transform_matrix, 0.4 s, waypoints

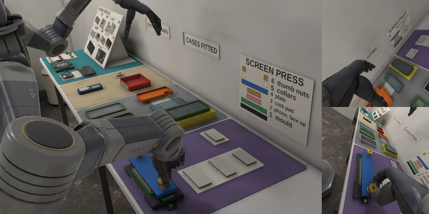R 377 -241 68, 0 1 -100, 48 88 1, 17, tips 10 31 124, 25 64 125, 6 62 124, -10 43 56, -22 42 51. L 556 249 312, 0 -1 -100, -95 31 0, 96, tips 15 12 123, 21 -106 124, 4 -106 125, -13 -107 122, -28 -104 102. Base. Camera 107 -877 610, 36 82 -44, 89 -44 -9
right matrix: -0.876 0.482 0.000 0.377 0.482 0.876 0.007 -0.241 0.004 0.006 -1.000 0.068; gripper: 0.017; thumb: 0.010 0.031 0.124; index: 0.025 0.064 0.125; middle: 0.006 0.062 0.124; ring: -0.010 0.043 0.056; little: -0.022 0.042 0.051
left matrix: -0.312 -0.950 0.000 0.556 -0.950 0.312 -0.005 0.249 0.005 -0.002 -1.000 0.312; gripper: 0.096; thumb: 0.015 0.012 0.123; index: 0.021 -0.106 0.124; middle: 0.004 -0.106 0.125; ring: -0.013 -0.107 0.122; little: -0.028 -0.104 0.102
base: 0.000 0.000 0.000

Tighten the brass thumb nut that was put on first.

right matrix: -0.877 0.480 0.000 0.375 0.480 0.877 0.005 -0.238 0.002 0.004 -1.000 0.069; gripper: 0.022; thumb: 0.009 0.029 0.124; index: 0.025 0.067 0.125; middle: 0.006 0.065 0.124
left matrix: -0.312 -0.950 0.002 0.555 -0.950 0.312 -0.007 0.250 0.006 -0.004 -1.000 0.312
